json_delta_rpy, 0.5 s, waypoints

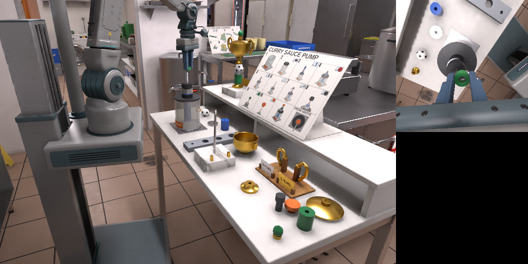R 389 258 304, 0 -1 -100, -67 -74 1, 24. Base. Camera 211 -935 527, 17 90 -41, 98 -18 0

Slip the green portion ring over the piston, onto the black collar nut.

{"arm": {"position": {"x": -2.7, "y": 23.0, "z": -4.8}, "rotation": {"roll": 0.4, "pitch": -0.2, "yaw": 0.5}, "grip": 0.01}}
